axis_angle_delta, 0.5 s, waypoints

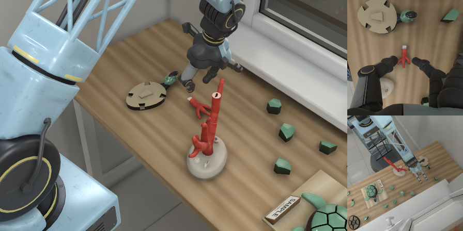R 706 109 100, 5 22 -97, 98 -20 0, 36, tips 0 -31 175, 30 125 157, 0 29 178, -30 125 157. Base. Camera -104 -457 945, 55 45 -71, 64 -77 1

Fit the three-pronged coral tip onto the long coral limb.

position: -0.1 0.6 -7.9; rotation: -0.79 -0.58 -0.21 1.2; gripper: 3.6; thumb: 0.0 -0.1 0.0; index: 0.0 0.0 0.0; middle: 0.0 0.1 0.0; ring: 0.0 0.0 0.0
base: 0.0 0.0 0.0
